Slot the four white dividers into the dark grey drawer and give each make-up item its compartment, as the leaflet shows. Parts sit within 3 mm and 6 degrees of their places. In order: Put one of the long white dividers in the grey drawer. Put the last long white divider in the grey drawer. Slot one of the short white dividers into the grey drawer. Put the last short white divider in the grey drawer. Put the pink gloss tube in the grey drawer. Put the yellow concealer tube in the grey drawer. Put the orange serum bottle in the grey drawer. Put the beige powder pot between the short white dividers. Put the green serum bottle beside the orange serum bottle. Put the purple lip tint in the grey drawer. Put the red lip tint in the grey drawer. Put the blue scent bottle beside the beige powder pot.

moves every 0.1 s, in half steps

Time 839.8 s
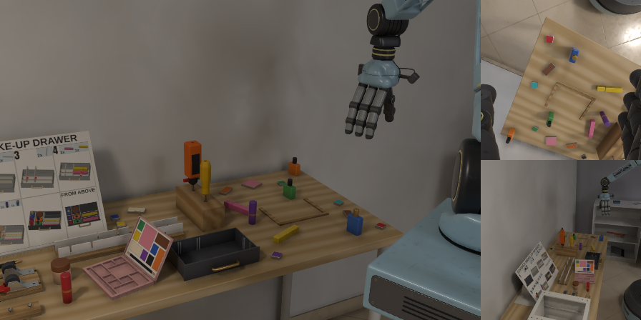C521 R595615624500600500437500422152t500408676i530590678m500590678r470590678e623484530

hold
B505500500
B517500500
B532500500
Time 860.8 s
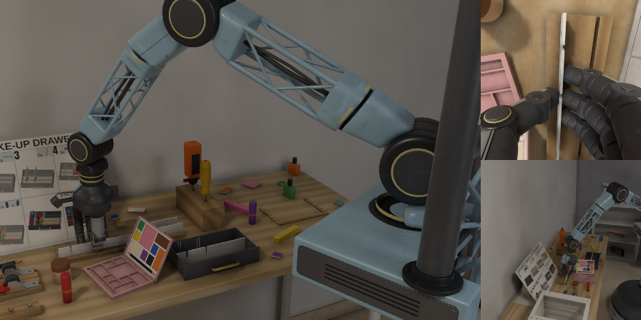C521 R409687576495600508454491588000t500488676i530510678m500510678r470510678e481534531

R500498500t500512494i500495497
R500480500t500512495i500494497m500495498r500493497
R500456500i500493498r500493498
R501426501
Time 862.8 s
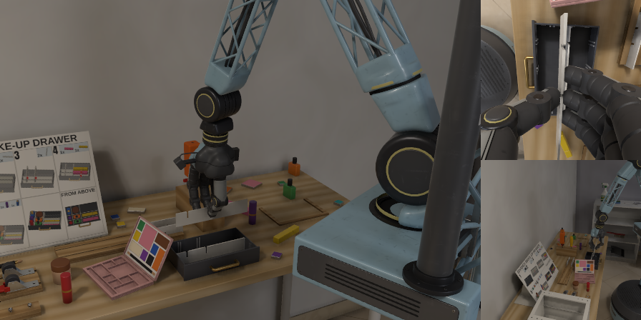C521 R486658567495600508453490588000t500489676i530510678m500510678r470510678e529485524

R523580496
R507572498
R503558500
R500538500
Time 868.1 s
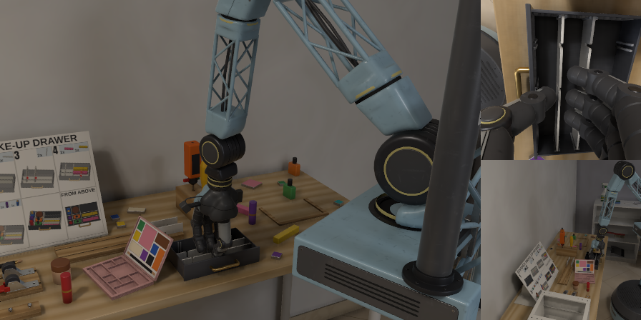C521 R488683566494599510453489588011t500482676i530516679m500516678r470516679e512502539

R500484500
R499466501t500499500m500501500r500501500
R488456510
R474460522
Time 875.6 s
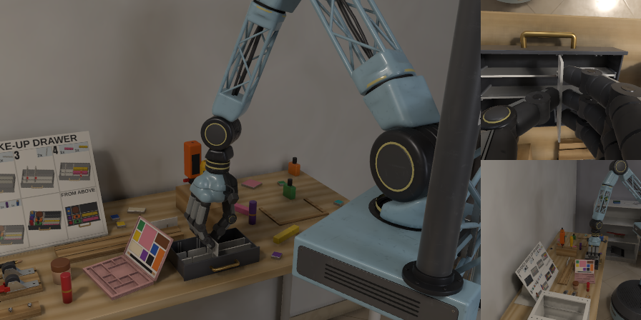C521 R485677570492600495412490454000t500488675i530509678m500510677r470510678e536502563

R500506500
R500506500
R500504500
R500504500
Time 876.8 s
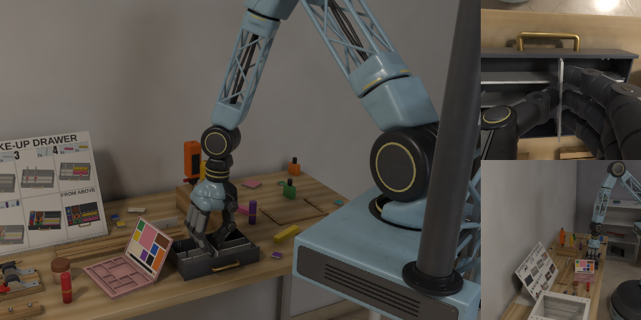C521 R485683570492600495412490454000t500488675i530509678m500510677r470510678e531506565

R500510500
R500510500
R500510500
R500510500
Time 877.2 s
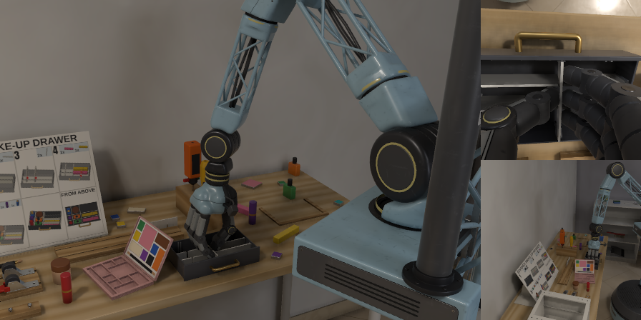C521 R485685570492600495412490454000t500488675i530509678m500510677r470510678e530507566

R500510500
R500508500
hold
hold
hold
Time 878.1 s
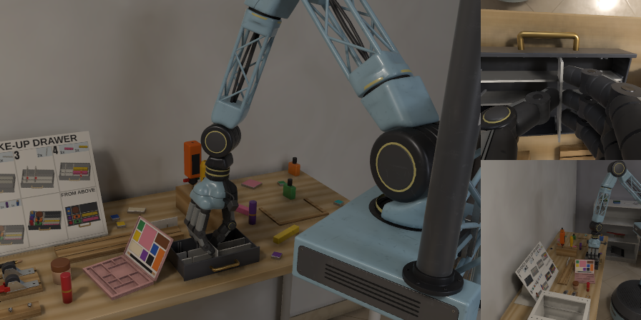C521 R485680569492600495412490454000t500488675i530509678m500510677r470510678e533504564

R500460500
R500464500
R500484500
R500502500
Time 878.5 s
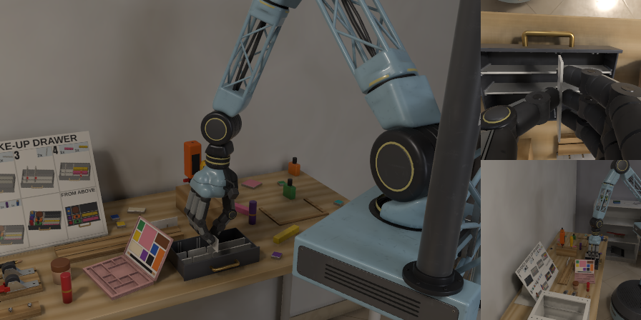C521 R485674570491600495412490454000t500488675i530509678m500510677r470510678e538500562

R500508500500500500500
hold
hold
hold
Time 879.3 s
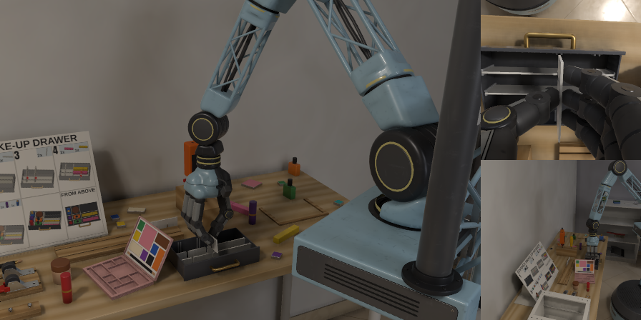C521 R484675570502600490411497454000t500488675i530509678m500510677r470510678e534504564

hold
hold
hold
hold
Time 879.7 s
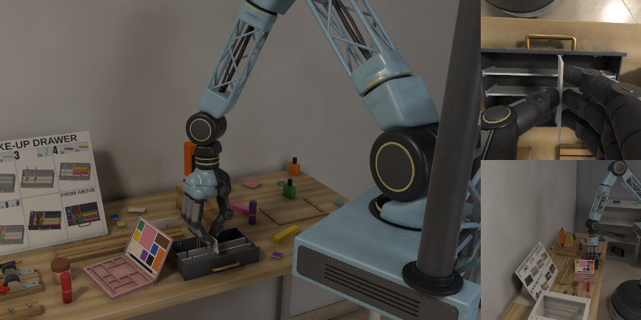C521 R484676570503599490411498454000t500488675i530509678m500510677r470510678e534504564

R499502504508500500500
R499504507513500498500
R499502504510500498500t500509496m500494497r500493497
R499502504
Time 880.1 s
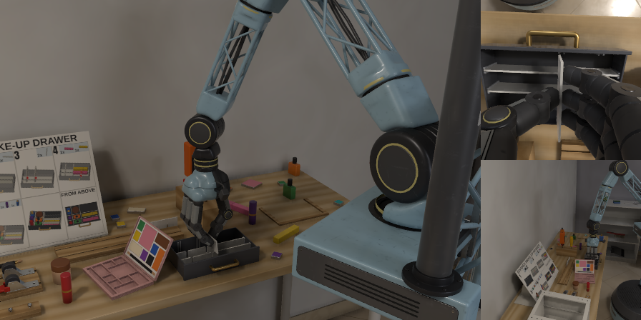C521 R484676571504600496411502454000t500488675i530509678m500509677r470510678e530503560

hold
hold
hold
R500500503501502501500
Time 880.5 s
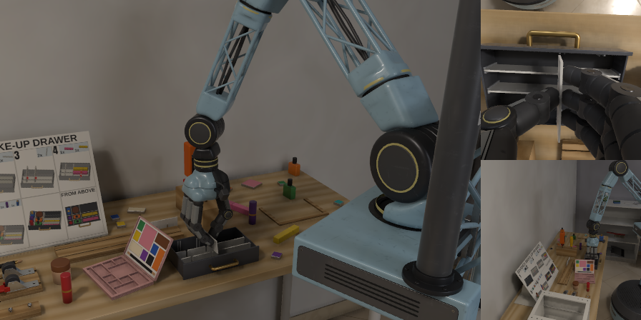C521 R484676571504600497411502454000t500488675i530508678m500509677r470510678e529503559

R499502504
R499502504500502500500
hold
hold
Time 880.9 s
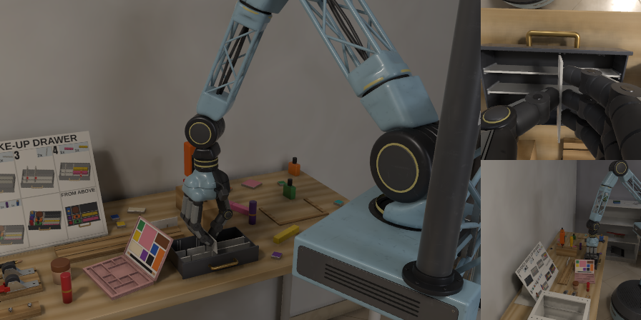C521 R483676572504600497411502455000t500488675i530509678m500509677r470510678e529503559

R500500500t500510496m500495498r500494498
hold
R500498500
R501496501501500501500
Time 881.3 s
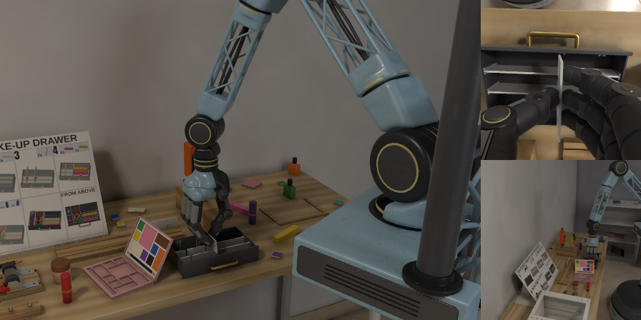C521 R483676572503600497411502455000t500488675i530509678m500509677r470510678e529503559

hold
R500500500
hold
R500502500
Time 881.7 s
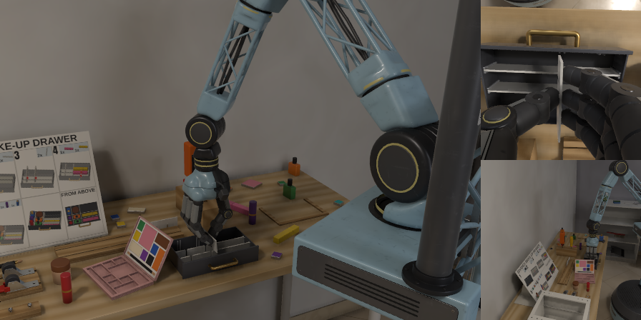C521 R483676572503600498411502455000t500488675i530509678m500509677r470510678e529503559

hold
hold
R500498500500502500500
R499496501
R500498503
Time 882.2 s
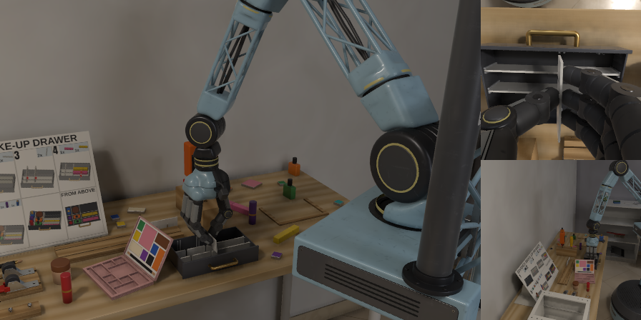C521 R483676572503600498410502456000t500488675i530509678m500509677r470510678e529502559

R501502501
hold
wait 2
R500500500
R499502501
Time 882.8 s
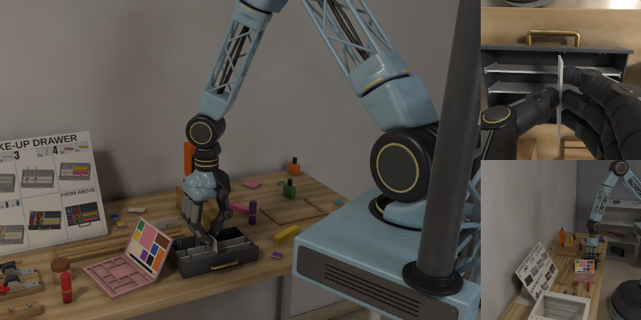C521 R483676572503600498410502456000t500488675i530509678m500509677r470510678e529503559

R499504501
R499506501
R500506500
R500506500
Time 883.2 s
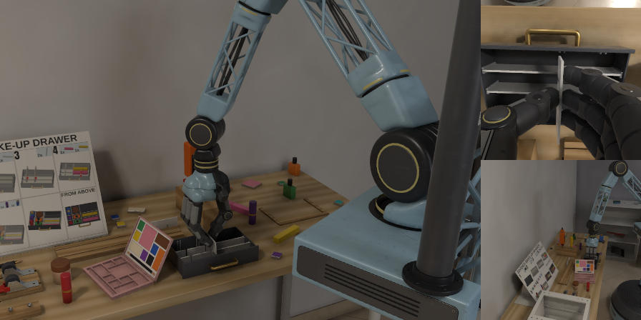C521 R483677572503600498410502456000t500488675i530509678m500509677r470509678e528503559

R500506500
R500506500
R500506500
R500500500
hold
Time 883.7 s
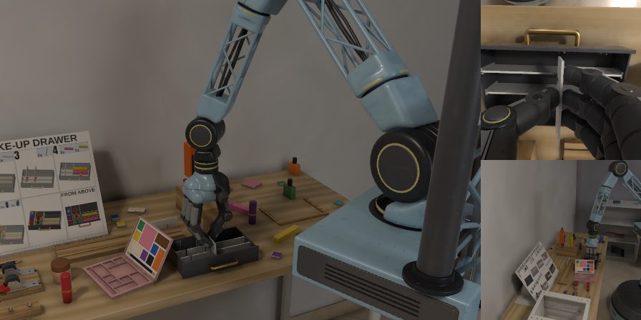C521 R483678572503600498410502456000t500488675i530509679m500509677r470509678e528504559

hold
hold
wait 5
R499502499
hold
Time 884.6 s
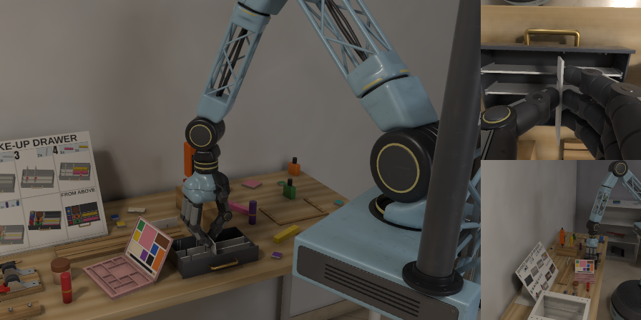C521 R483678572503600498410502456000t500488675i530509679m500509677r470509678e528504559

R500502500i500492496r500495498
R501502501
R504502501
hold
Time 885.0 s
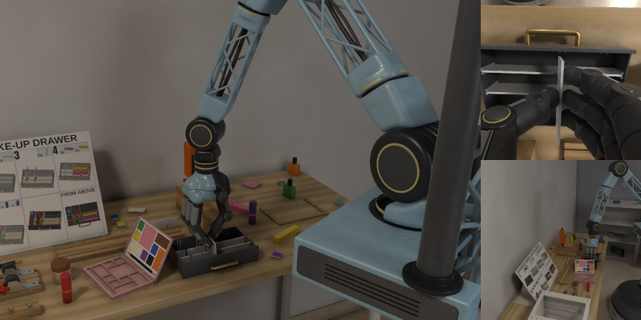C521 R483678572503600498410502456000t500488675i530509678m500509677r470509678e528504559

hold
R500502500
hold
R500504500
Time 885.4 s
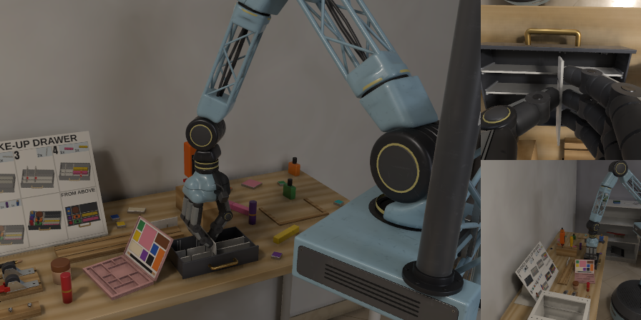C521 R483678573503600498410501456000t500488675i530509678m500509677r470509678e528504559

R500506500
R500506500
R500500500500500500500
hold
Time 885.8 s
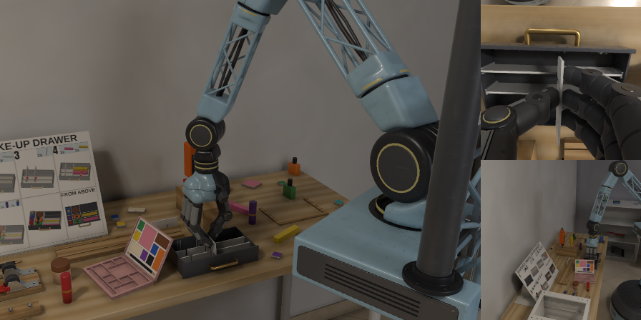C521 R483678572503600498410502456000t500488675i530509678m500509677r470509678e528504559

hold
hold
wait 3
R500502500499500499500
Rm500496499
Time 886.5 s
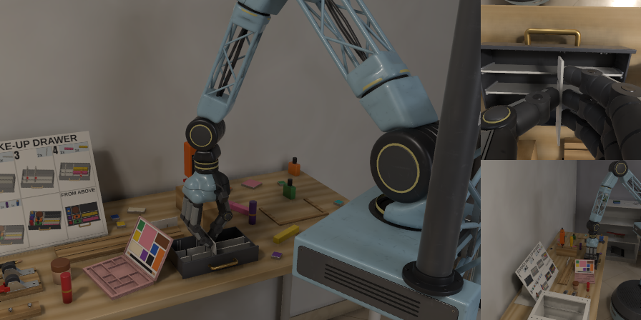C521 R483678572503600498410502456000t500488675i530509678m500509677r470509678e528504559

hold
R499502501
hold
R500502500
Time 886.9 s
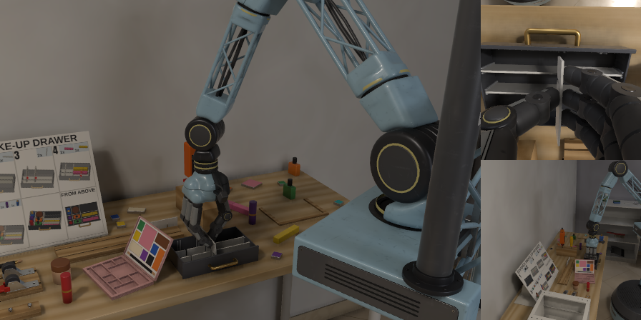C521 R483678573503600498410502456000t500488675i530509678m500510677r470509678e528504559

R501502499
hold
R501502499
hold
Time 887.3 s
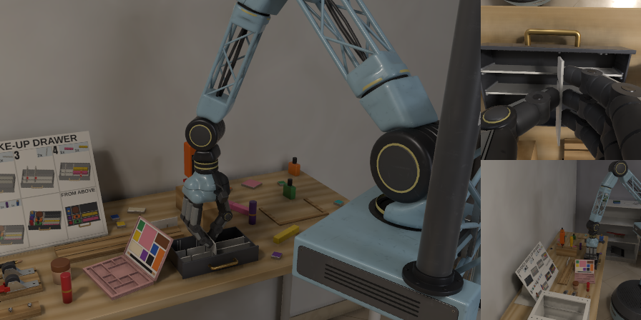C521 R483678572503600498410502456000t500488675i530509678m500510677r470509678e528504559

R500504500
hold
hold
R500506503
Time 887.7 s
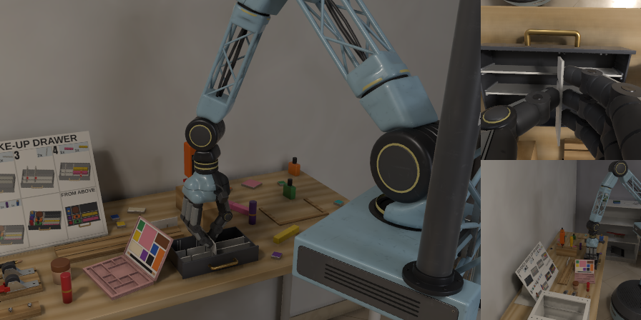C521 R483678572503600498410502456000t500488675i530509678m500510677r470509678e527504559

R500508503
R500500500
hold
hold
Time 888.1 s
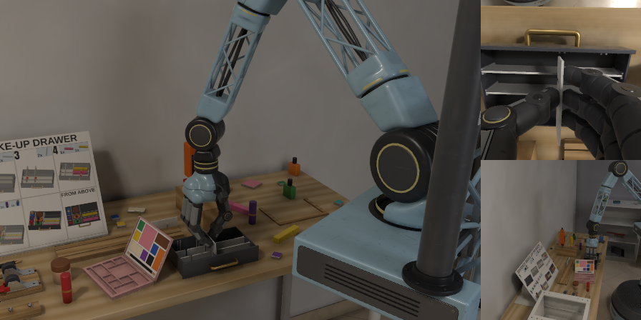C521 R483678572503600498410502456000t500488675i530509678m500510678r470510678e528504559

hold
hold
hold
R500496500
R500494500
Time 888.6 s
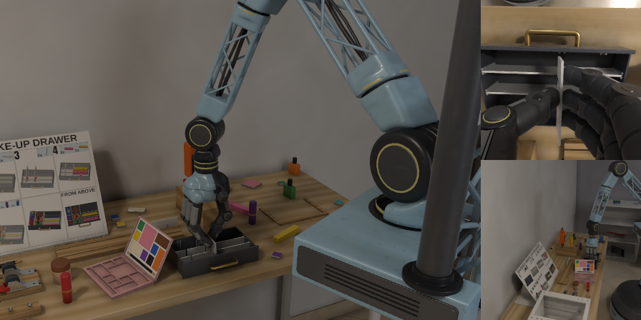C521 R483677572503600498410502456000t500488675i530509678m500510678r470510678e528504559

R500492500
R501492501
R501492501
R500492500
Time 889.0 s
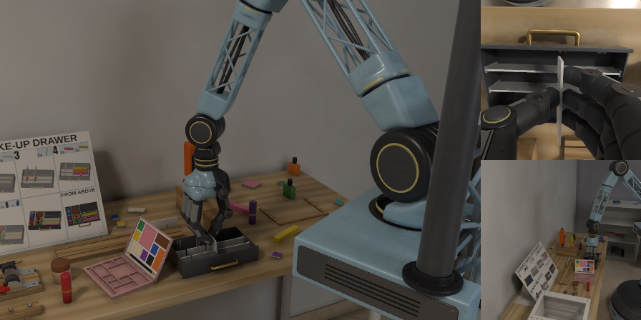C521 R483676573503600498410502456000t500488675i530509678m500510678r470510678e529502559

hold
R500500500
hold
Rt500508497m500495498
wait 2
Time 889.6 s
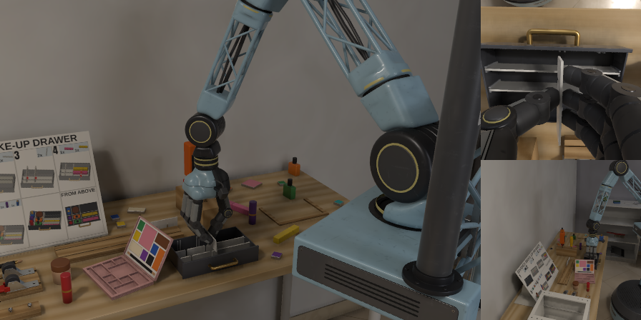C521 R483676572503600497410502456000t500488675i530509678m500510678r470510678e529502559

R500504503496500499500
R497506506493500499500
R497508506
R500506503
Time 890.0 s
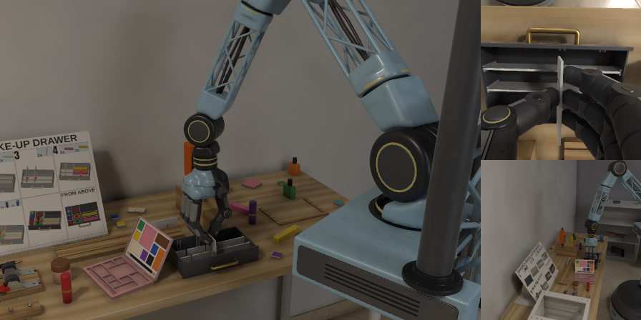C521 R483677573504600494410501456000t500488675i530509678m500510678r470510678e530504562

R501504499
hold
hold
hold
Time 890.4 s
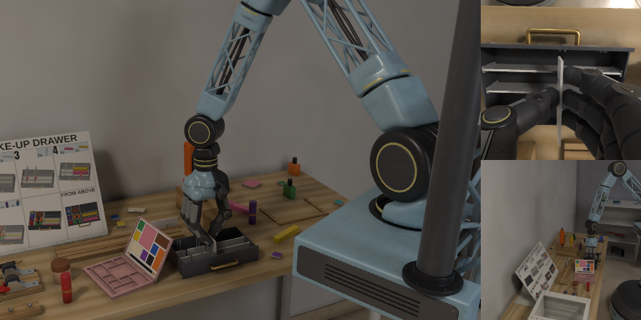C521 R483677573504600494410501456000t500488675i530509678m500510678r470510678e530505563

R500502500499502499500
R500504500
hold
hold
hold
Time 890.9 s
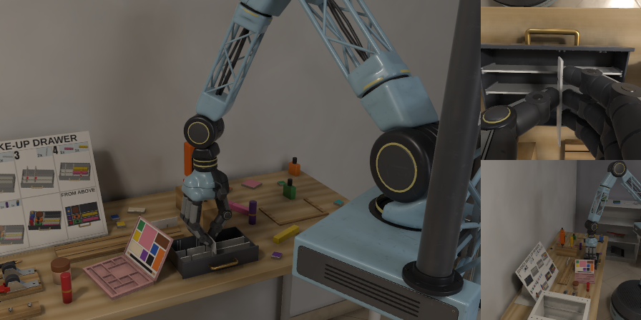C521 R483677573504600494410501456000t500488675i530509678m500510678r470510678e530505563

R499500501
R500498503499498499500
hold
R500502500
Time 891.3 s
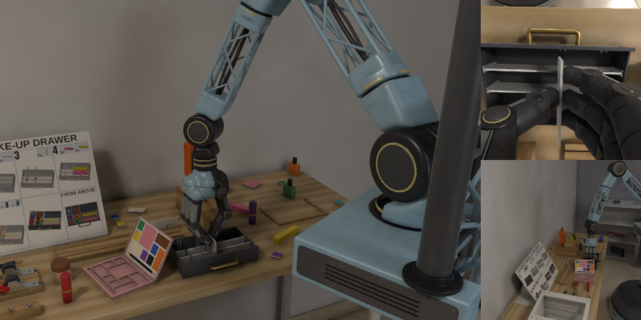C521 R483677573505600494410501455000t500488675i530509678m500510678r470510678e530505563

hold
hold
hold
R499502501
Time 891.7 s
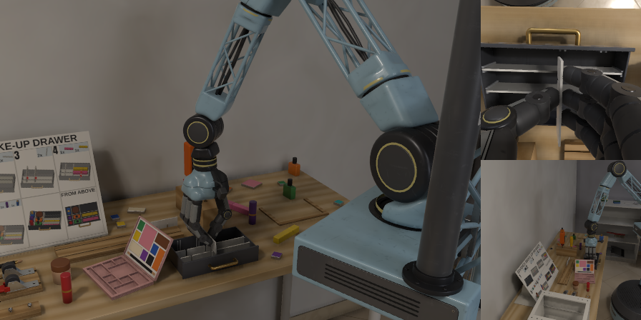C521 R483677573505600494410501455000t500488675i530509678m500510678r470510678e530505563

R499504501
hold
R500502500499500501500
hold
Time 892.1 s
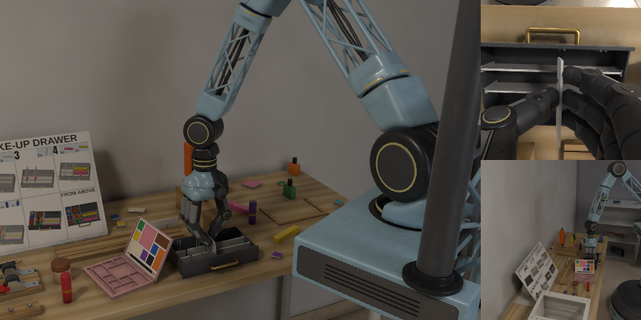C521 R483678574504600494410501455000t500488675i530509678m500510678r470510678e530505564

Rm500494497
hold
R501500499499500499500
R503500497497500497500
hold
